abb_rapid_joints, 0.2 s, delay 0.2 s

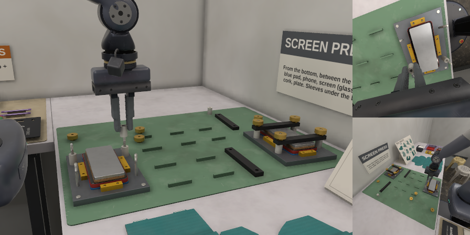R joints 4 24 116 1 39 86, 373 -18 101, 1 1 -100, -100 1 -1, 15. Torso joints 523. Base. Camera 236 -635 320, 37 88 -31, 92 -38 1
MoveAbsJ [3.7,23.8,116.4,1.0,39.4,86.3], vmax, fine, tool0;
g_MoveTo 14.8;
Set_torso [523.4];
Set_base [0.0,0.0,0.0];

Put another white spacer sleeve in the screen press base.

MoveAbsJ [14.9,26.7,113.3,0.2,39.6,75.6], vmax, fine, tool0;
g_MoveTo 11.0;
Set_base [-0.1,-0.2,0.0];
